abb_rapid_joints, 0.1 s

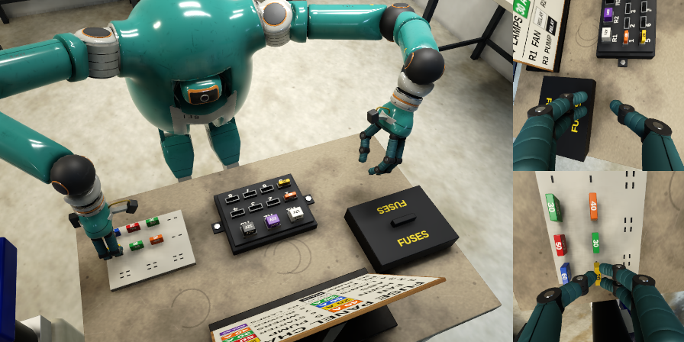R joints 121 88 -101 112 -81 71 -133, 489 -312 52, 10 0 -99, 99 -1 10, 2, tips 0 -11 144, 12 9 146, -12 9 146. L joints 83 87 -41 98 -71 81 -145, 536 292 149, 21 -39 -90, -98 -5 -20, 32, tips 0 25 146, 12 -24 147, -12 -24 147. Torso joints 413. Base. Camera 948 -156 814, -57 23 -79, 35 94 1
T_ROB_R: MoveAbsJ [121.4,88.0,-101.2,111.9,-81.3,71.4,-132.5], vmax, fine, tool0;
T_ROB_R: g_MoveTo 2.4;
T_ROB_R: Set_thumb [0.0,-10.8,144.3];
T_ROB_R: Set_index [11.5,8.7,146.0];
T_ROB_R: Set_middle [-11.5,8.8,145.9];
T_ROB_L: MoveAbsJ [82.7,86.8,-41.1,98.0,-70.9,80.8,-145.4], vmax, fine, tool0;
T_ROB_L: g_MoveTo 31.8;
T_ROB_L: Set_thumb [0.0,25.1,145.9];
T_ROB_L: Set_index [11.5,-23.7,146.7];
T_ROB_L: Set_middle [-11.5,-23.9,146.9];
Set_torso [413.1];
Set_base [0.0,0.0,0.0];

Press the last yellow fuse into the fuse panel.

T_ROB_R: MoveAbsJ [124.2,86.9,-98.9,111.6,-78.8,75.5,-131.1], vmax, fine, tool0;
T_ROB_R: g_MoveTo 0.0;
T_ROB_R: Set_thumb [0.0,21.5,121.8];
T_ROB_R: Set_index [11.5,-18.3,130.0];
T_ROB_R: Set_middle [-11.5,-18.1,130.0];
T_ROB_L: MoveAbsJ [82.7,86.7,-41.1,97.9,-70.9,80.8,-145.5], vmax, fine, tool0;
T_ROB_L: g_MoveTo 32.0;
T_ROB_L: Set_thumb [0.0,25.4,146.0];
T_ROB_L: Set_index [11.5,-24.0,146.6];
T_ROB_L: Set_middle [-11.5,-24.0,146.9];
Set_base [0.0,0.1,0.0];
